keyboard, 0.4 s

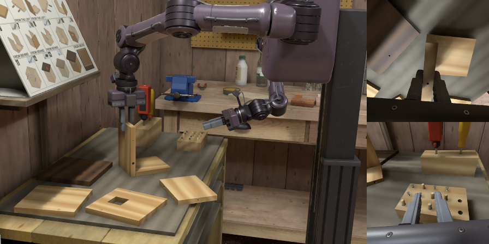R 99 500 1828, -95 31 -4, -5 0 100, 22. L -172 432 1540, 0 100 0, 89 0 45, 16. Base. Camera 595, 1 26 97, 100 -2 0

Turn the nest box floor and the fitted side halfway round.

L> d21 f1 s18 q25 x16
